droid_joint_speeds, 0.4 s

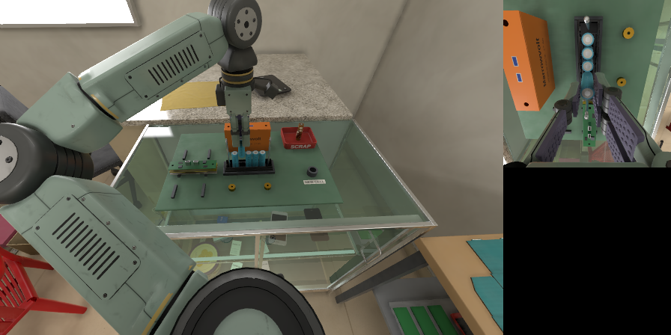R joints -61 109 63 109 63 106 33, 632 7 132, 3 0 -100, -100 0 -3, 16. Torso joints 571. Base. Head -3 47. Camera 236 -4 433, 69 -3 -73, -5 -100 0

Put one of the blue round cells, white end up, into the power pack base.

[-0.01, -0.03, 0.03, 0.05, 0.03, -0.03, -0.01, 0.90, 0.000, 0.000, 0.000, 0.000, 0.00, 0.00]
